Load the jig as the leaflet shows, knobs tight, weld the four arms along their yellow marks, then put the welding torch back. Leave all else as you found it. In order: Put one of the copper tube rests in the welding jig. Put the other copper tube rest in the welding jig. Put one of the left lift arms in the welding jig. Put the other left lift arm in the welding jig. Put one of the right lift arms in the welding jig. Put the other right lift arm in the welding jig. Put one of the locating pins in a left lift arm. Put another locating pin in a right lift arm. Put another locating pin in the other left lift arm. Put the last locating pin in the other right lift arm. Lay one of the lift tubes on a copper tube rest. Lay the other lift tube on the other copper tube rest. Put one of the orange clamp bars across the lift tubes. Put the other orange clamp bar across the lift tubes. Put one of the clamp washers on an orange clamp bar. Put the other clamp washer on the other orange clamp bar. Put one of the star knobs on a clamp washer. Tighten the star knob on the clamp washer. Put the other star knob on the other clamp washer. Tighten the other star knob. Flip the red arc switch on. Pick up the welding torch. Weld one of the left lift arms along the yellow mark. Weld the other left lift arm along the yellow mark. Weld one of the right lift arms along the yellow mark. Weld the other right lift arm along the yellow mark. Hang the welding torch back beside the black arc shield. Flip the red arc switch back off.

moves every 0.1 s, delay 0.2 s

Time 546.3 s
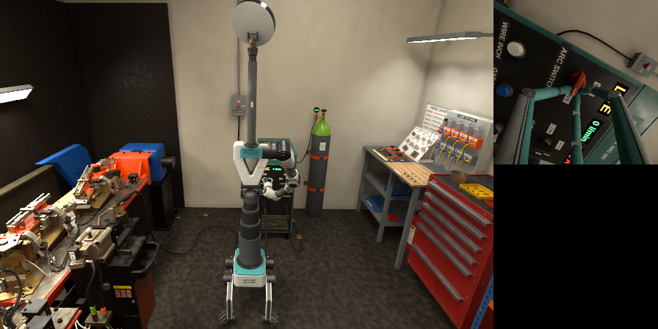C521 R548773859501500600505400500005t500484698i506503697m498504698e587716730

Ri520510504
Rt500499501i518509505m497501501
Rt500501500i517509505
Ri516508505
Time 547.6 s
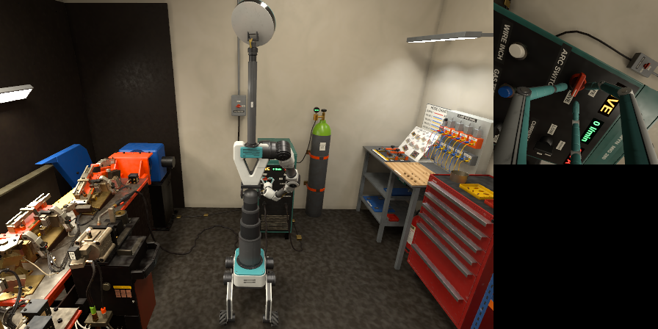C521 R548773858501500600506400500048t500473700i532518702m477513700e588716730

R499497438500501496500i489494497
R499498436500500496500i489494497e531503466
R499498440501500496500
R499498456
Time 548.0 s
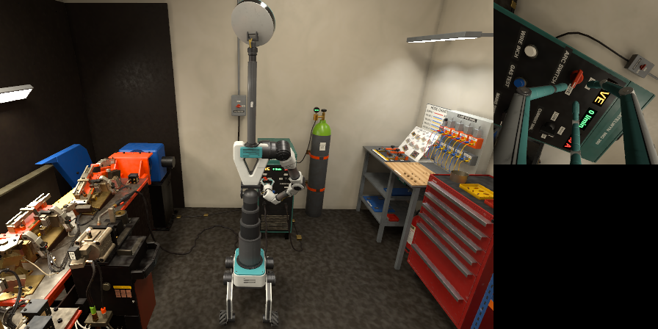C521 R547773841502501600502400501042t500473700i526514700m477513700e597718719

R499498475
Ri499500500
R499499497
hold
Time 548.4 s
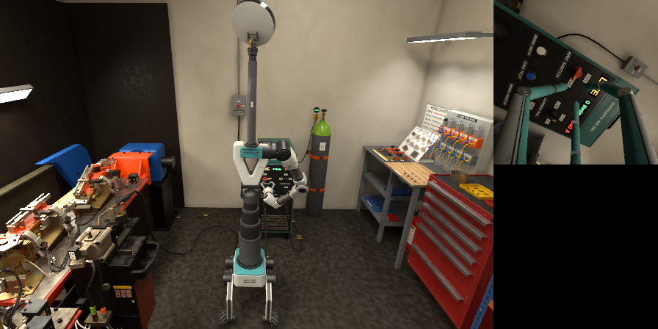C521 R548773830502500600500400500041t500473700i523513700m477513700e602718713

hold
R498498500
R495497502499498499500
R488496505498496498500
R478494509498493497500
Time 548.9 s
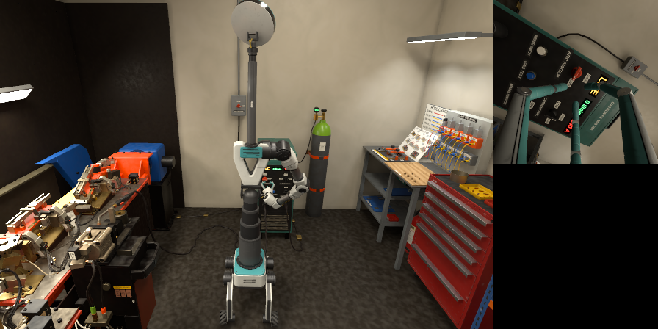C521 R547773830501500600500400500040t500473700i523513700m477513700e602718713

R466491513497490495500
R455487516496486493500
R444484518495483490500
R435481518495479487500
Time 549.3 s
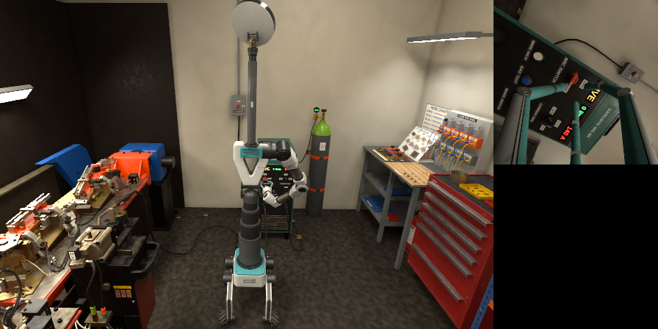C521 R540771833494502600496400502040t500473700i523513700m477513700e601717717

R426477515496475485500
R419473511497471482500
R413470504498467480500
R409467496500464477500e496476535
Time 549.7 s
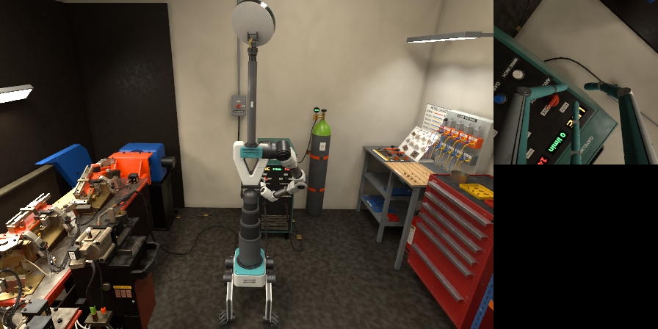C521 R518766838472510596482402505040t500473700i523513700m477513700e600713725

R409466487502461475500e495473536
R412465476505458472500e495470537
R418465465507456470500e495465540
R426466456510454468500e494461541
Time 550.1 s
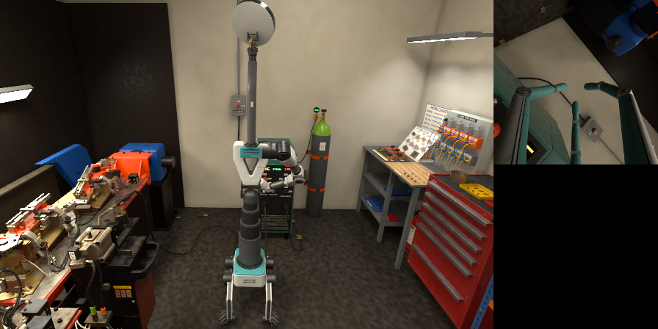C521 R487757837442520579458410492040t500473700i523513700m477513700e598706736

R435467448512452467500e492458541
R447468444515451466500
R460470441518450465500
R474474441519450465500
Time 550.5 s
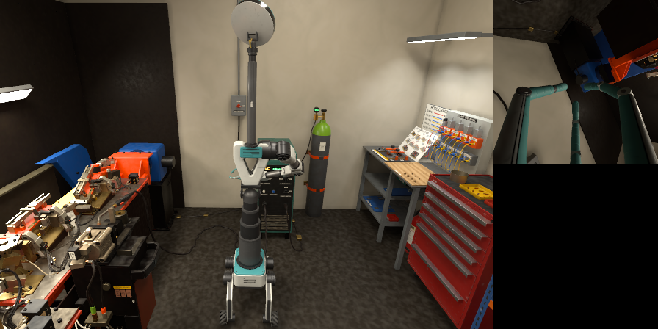C521 R463749822420538547442430458040t500473700i523513700m477513700e595692750

R488477444520450465500e485457530
R502480450519452465500e484456528
R516482456519454465500e484455525
R526482463518456466500e484454523
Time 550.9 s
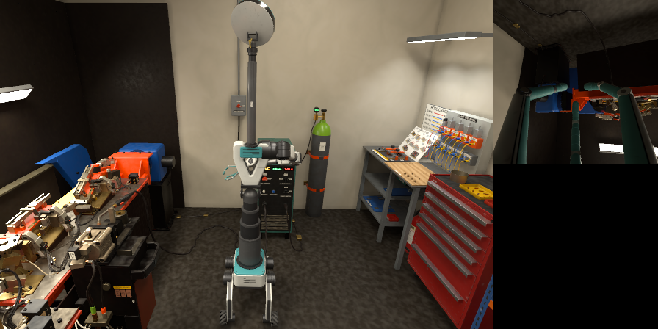C521 R454742802423562514456464417040t500473700i523513700m477513700e591678760

R535482470516458467500e485454520
R540481477515461468500e484455518
R543480483513464469500e485458515
R543479489511468471500e487461512
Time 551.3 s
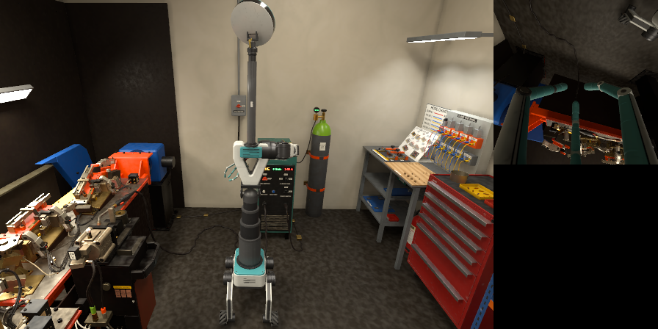C521 R464739789448585497493493400040t500473700i523513700m477513700e586664767

R541478492509473473500e489466509
R538478496508477476500
R534479497507481479500
R528482498505484483500
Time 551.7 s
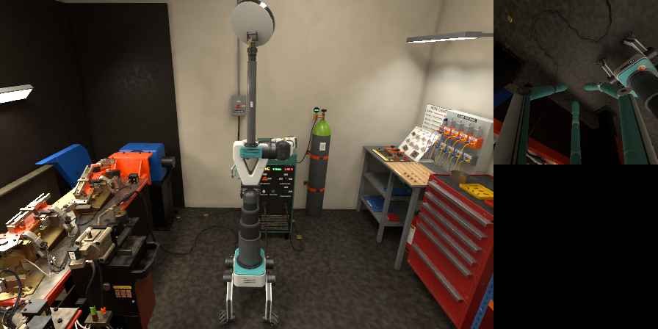C521 R480733785477597496527502404040t500473700i523513700m477513700e582652770

R521485499503488487500e494483503
R515489500502492491500e498492501
R508493500501496494500
hold
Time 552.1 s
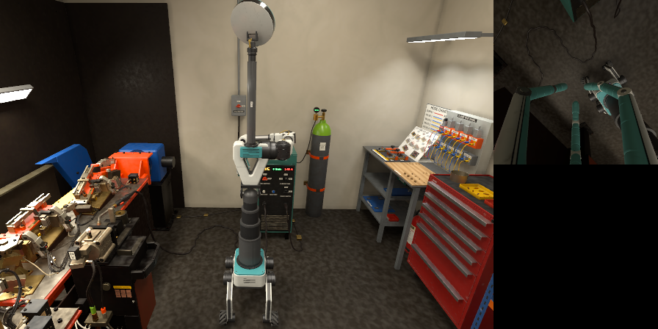C521 R491728785496600499544501410040t500473700i523513700m477513700e580645771

R500498499
hold
hold
B500500501
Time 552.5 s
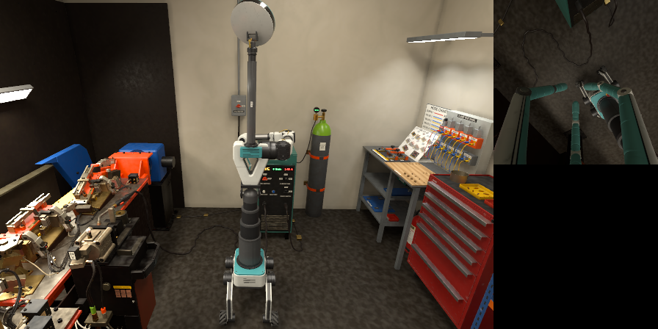C521 R492727785499600500546500411040t500473700i523513700m477513700e580645771

B501503505
B503509514
B505516524
B507523533
B508529542
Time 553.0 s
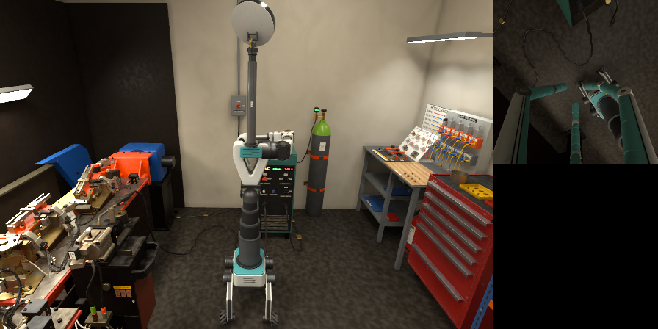C521 R488727785499600500548500412040t500473700i523513700m477513700e573645775

B510535551
B511539559
B512543566
B513547572
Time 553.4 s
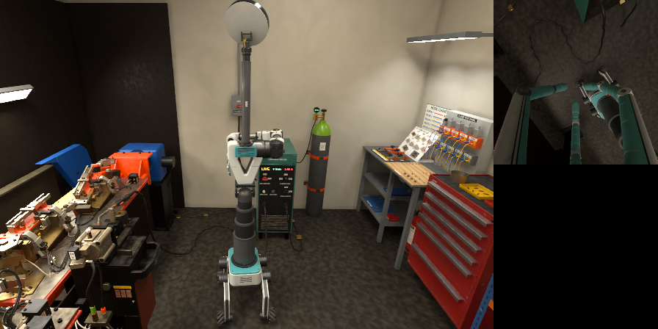C521 R460727785499600500559500419040t500473700i523513700m477513700e542645787

B513551577
B514554581
B514556583
B515557585
